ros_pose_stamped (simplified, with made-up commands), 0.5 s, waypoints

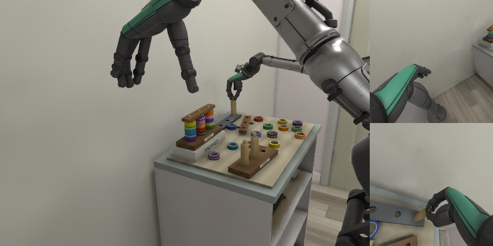R 694 -465 119, 7 -2 -100, 95 -29 7, 4, tips 15 39 123, 23 58 125, 7 57 124, -10 40 58, -21 40 53. L 405 437 422, 0 0 -100, -100 0 0, 96, tips 15 12 123, 21 -106 124, 4 -106 125, -13 -107 122, -28 -104 102. Base. Camera 105 811 532, 53 -77 -36, -83 -55 -5
right_pose: {position: {x: 0.6944, y: -0.4653, z: 0.1186}, orientation: {x: 0.802, y: 0.596, z: 0.022, w: 0.030}}
right_gripper: {position: 0.0038}
right_thumb: {thumb_x: 0.0153, thumb_y: 0.0387, thumb_z: 0.1229}
right_index: {index_x: 0.0233, index_y: 0.0577, index_z: 0.1249}
right_middle: {middle_x: 0.0065, middle_y: 0.0574, middle_z: 0.1242}
right_ring: {ring_x: -0.0097, ring_y: 0.0401, ring_z: 0.0584}
right_little: {little_x: -0.0214, little_y: 0.0402, little_z: 0.0531}
left_pose: {position: {x: 0.4055, y: 0.4365, z: 0.4216}, orientation: {x: 0.707, y: -0.708, z: 0.001, w: 0.000}}
left_gripper: {position: 0.0960}
left_thumb: {thumb_x: 0.0151, thumb_y: 0.0120, thumb_z: 0.1231}
left_index: {index_x: 0.0211, index_y: -0.1057, index_z: 0.1242}
left_middle: {middle_x: 0.0040, middle_y: -0.1062, middle_z: 0.1253}
left_ring: {ring_x: -0.0125, ring_y: -0.1069, ring_z: 0.1215}
left_little: {little_x: -0.0281, little_y: -0.1044, little_z: 0.1022}
base: {forward: 0.0000, left: 0.0000, turn_left: 0.000}

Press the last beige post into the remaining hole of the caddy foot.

right_pose: {position: {x: 0.6557, y: -0.4195, z: 0.1604}, orientation: {x: 0.801, y: 0.597, z: 0.023, w: 0.032}}
right_gripper: {position: 0.0000}
right_thumb: {thumb_x: 0.0162, thumb_y: 0.0483, thumb_z: 0.1194}
right_index: {index_x: 0.0224, index_y: 0.0528, index_z: 0.1233}
right_middle: {middle_x: 0.0055, middle_y: 0.0524, middle_z: 0.1222}
right_ring: {ring_x: -0.0098, ring_y: 0.0409, ring_z: 0.0567}
right_little: {little_x: -0.0212, little_y: 0.0408, little_z: 0.0521}
left_pose: {position: {x: 0.4054, y: 0.4367, z: 0.4220}, orientation: {x: 0.707, y: -0.707, z: 0.000, w: 0.000}}
base: {forward: 0.0001, left: 0.0000, turn_left: 0.000}
